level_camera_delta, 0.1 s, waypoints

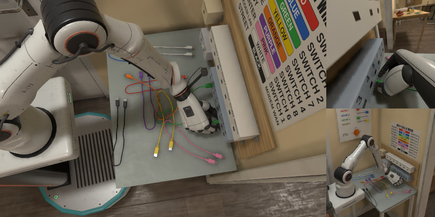R 207 886 252, 67 74 7, 8 2 -100, 7, tips 21 46 176, 22 88 178, 9 62 105, -14 57 94, -30 55 85. Camera 920, -1 95 32, 100 1 0

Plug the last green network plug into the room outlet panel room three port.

R500508500500500500499t500500500i501500499m500500500r500499499l501500500
